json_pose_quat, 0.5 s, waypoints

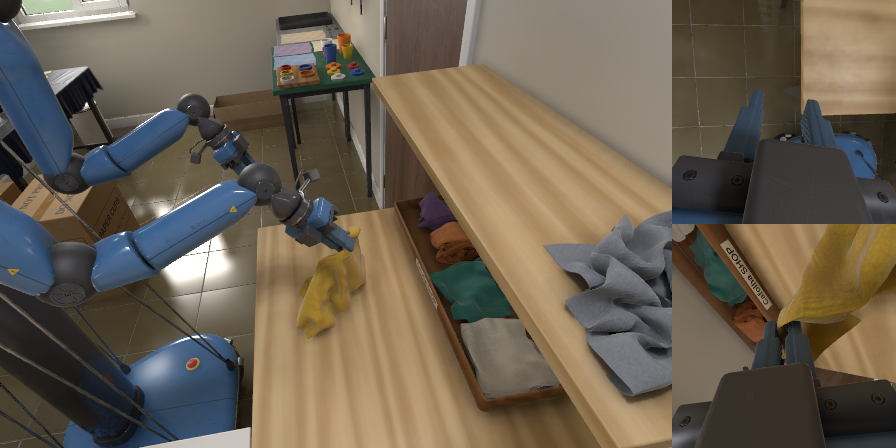R 643 -52 146, 62 0 -78, -74 34 -59, 9. L 444 271 140, 46 -9 -88, -18 -98 0, 38. Base. Camera 590 -596 668, 5 76 -65, 99 -13 -8
{"right": {"position": [0.643, -0.052, 0.146], "rotation": [0.270, -0.544, 0.771, -0.189], "gripper": 0.009}, "left": {"position": [0.444, 0.271, 0.140], "rotation": [0.023, 0.966, -0.085, 0.243], "gripper": 0.038}, "base": [0.000, 0.000, 0.000]}

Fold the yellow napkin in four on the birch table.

{"right": {"position": [0.691, -0.047, 0.098], "gripper": 0.006}, "left": {"rotation": [0.022, 0.967, -0.085, 0.239]}}
